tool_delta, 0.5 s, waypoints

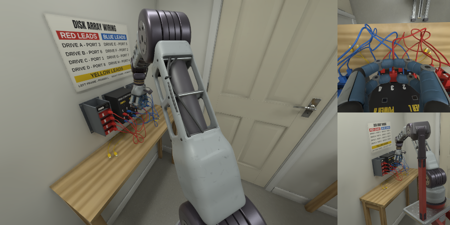R -185 360 670, -10 99 -1, -43 -6 -90, 0, tips 18 -7 131, 18 6 131, -18 13 130, -18 -15 131. Base. Camera 1414, 0 51 86, 100 0 0

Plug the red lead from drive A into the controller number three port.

R474494540500500500500t500518485i500474478m500474481r500528479
